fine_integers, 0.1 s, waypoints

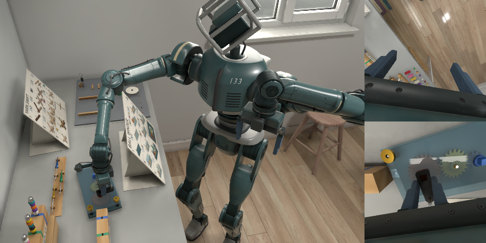R 556 -268 850, 8 -4 -100, -55 -84 -1, 25. L 358 260 1249, 0 0 -100, -4 100 0, 110. Base. Camera 1111 490 1932, -65 -43 -63, -57 82 2
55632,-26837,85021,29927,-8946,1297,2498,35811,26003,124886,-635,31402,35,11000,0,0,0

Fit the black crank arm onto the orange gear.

55547,-26874,84163,29869,-9091,1278,50,35758,26013,124778,-635,31405,37,11000,7,2,0
